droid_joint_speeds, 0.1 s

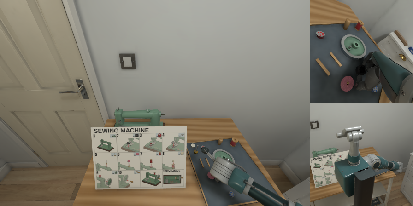R joints -6 60 -24 115 14 -91 109, 373 -388 12, -1 0 -100, 32 -95 -1, 21, tips 17 22 106, 17 73 108, 6 44 75, -10 40 67, -22 39 60. Torso joints 719. Base. Head -8 37. Camera 137 -17 694, 79 -11 -61, -14 -99 0

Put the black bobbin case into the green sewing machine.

[0.00, 0.00, 0.00, 0.00, 0.00, 0.00, 0.00, 0.81, 0.000, 0.000, 0.000, 0.012, -0.012, 0.000, 0.000, 0.000, 0.000, 0.000, 0.000, 0.000, 0.000, 0.000, 0.000, 0.000, 0.000, 0.000, 0.00, 0.00, 0.00]
